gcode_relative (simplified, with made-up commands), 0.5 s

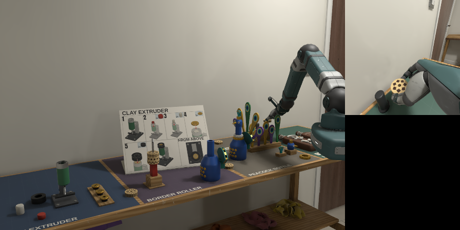R 288 -666 898, 62 -32 -71, -45 -89 0, 26, tips 15 18 124, 15 75 125, 6 44 65. Base. Camera 431 1407 1328, 22 -96 -19, -98 -22 -2

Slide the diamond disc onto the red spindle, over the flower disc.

G91 G1 X61.9 Y81.4 Z59.5 A0.4 B0.1 C7.0 S11.6
M100 (middle) 0.0 1.0 -2.0
M100 (base) 0.4 0.0 0.0
